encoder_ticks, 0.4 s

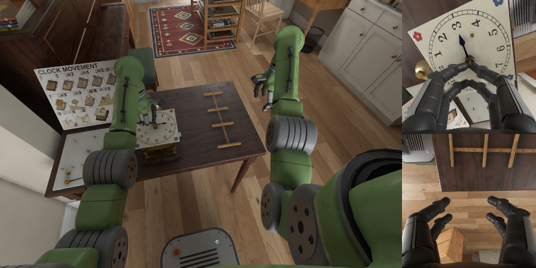R joints 22 22 70 20 59 -147 37, 571 -395 213, 0 0 -100, 100 0 0, 70, tips 19 -43 147, 18 43 147, -18 43 147, -18 -43 147. L joints -10 22 60 27 52 -138 41, 611 102 160, 0 0 -100, -93 37 0, 3, tips 19 9 146, 18 -10 147, -18 -5 146, -18 6 146. Torso joints 692. Base. Camera 105 -17 747, 55 -12 -82, -21 -98 0
2298,2296,2849,2277,2722,377,2470,70,19,-43,147,18,43,147,-18,43,147,-18,-43,147,1931,2296,2727,2352,2642,479,2513,3,19,9,146,18,-10,147,-18,-5,146,-18,6,146,692,0,0,2048

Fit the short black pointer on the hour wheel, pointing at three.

2298,2296,2849,2277,2722,377,2470,69,19,-43,147,18,43,147,-18,43,147,-18,-43,147,1932,2298,2719,2355,2638,485,2508,0,19,0,142,18,3,141,-18,6,141,-18,-4,141,692,0,0,2048
